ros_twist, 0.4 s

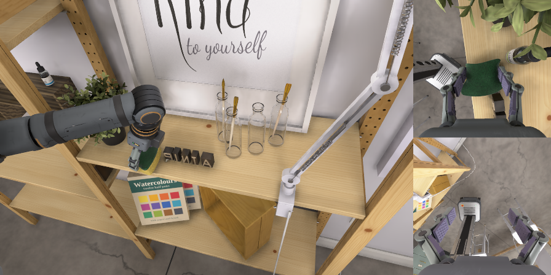R 642 -216 238, 0 0 -100, 0 -100 0, 106. L 309 428 28, -22 30 -93, 77 64 2, 67. Camera 298 -90 612, 25 61 -75, 87 -48 -10

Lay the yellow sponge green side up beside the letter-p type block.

right_twist: {linear: {x: -0.003, y: 0.002, z: 0.001}, angular: {x: 0.00, y: 0.00, z: 0.00}}
right_gripper: {position: 0.106}
left_twist: {linear: {x: 0.023, y: 0.013, z: 0.000}, angular: {x: 0.00, y: 0.00, z: 0.00}}
left_gripper: {position: 0.066}
